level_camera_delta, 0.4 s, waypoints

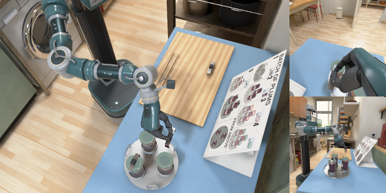R -5 860 361, 50 84 -23, -43 1 -90, 6, tips 15 31 124, 16 59 126, 7 45 63, -10 43 56, -22 42 50. Camera 1052, -9 85 52, 99 10 0

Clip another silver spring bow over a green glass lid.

R469524443500500499494t502517495i502483494m500499500r500499500l500500500
